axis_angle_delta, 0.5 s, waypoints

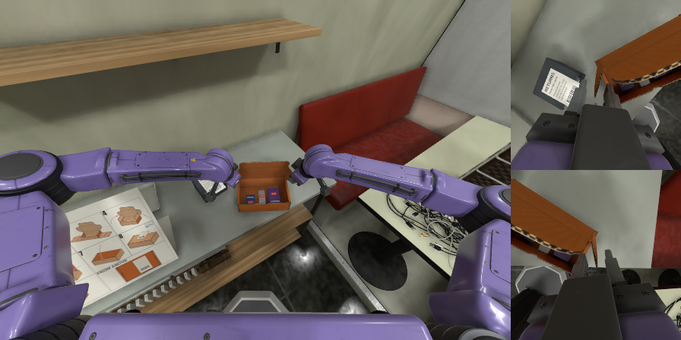R 546 -156 153, 45 11 -89, 66 -71 24, 34. L 533 94 153, 46 -6 -89, -54 -81 -22, 34. Base. Camera 128 0 682, 65 0 -76, 0 -100 0

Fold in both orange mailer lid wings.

right position: -0.1 -0.1 0.0; rotation: 0.41 -0.86 0.32 0.1
left position: -0.2 0.0 0.0; rotation: -0.27 -0.90 -0.34 0.1
base: 0.0 0.0 0.0
